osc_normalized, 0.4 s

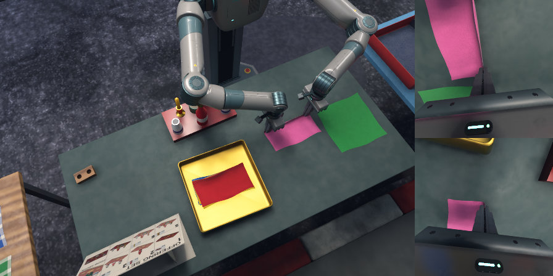R 619 -107 22, 0 0 -100, -100 1 0, 2. L 622 108 22, 0 0 -100, -100 1 0, 2. Base. Camera 1054 -563 1274, -38 13 -92, 41 91 -4

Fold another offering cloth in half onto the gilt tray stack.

[0.091, -0.002, 0.296, 0.000, 0.000, 0.000, 0.95, 0.088, 0.000, 0.299, 0.000, 0.000, 0.000, 0.95, 0.000, 0.000, 0.000]
